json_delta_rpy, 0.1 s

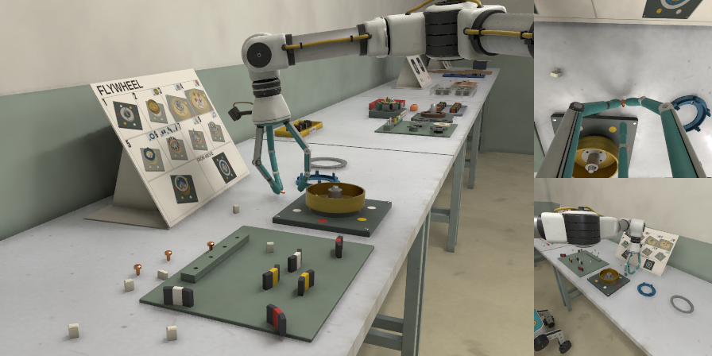R 650 -466 22, -13 -6 -99, -41 -91 11, 31, tips 0 -11 200, 11 5 201, -36 22 200. Base. Camera 207 598 356, 39 -88 -26, -91 -41 0

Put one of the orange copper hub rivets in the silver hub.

{"arm": {"position": {"x": -4.3, "y": -1.5, "z": -0.7}, "rotation": {"roll": -0.4, "pitch": -0.2, "yaw": -0.5}, "grip": 0.09}}
